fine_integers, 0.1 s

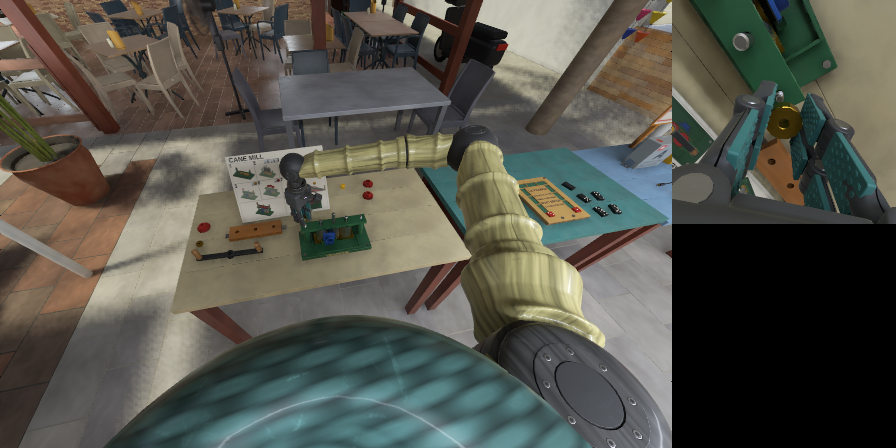R 709 -68 181, 1 0 -100, -61 79 0, 25. Base. Head -17 51. Camera 123 -23 846, 60 -18 -78, -29 -96 0
70914,-6822,18084,-10064,29712,-58,2460,0,0,0,-2964,8886

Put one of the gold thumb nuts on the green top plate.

71368,-7333,16580,-11449,29189,-41,82,6,-1,3,-2962,8886
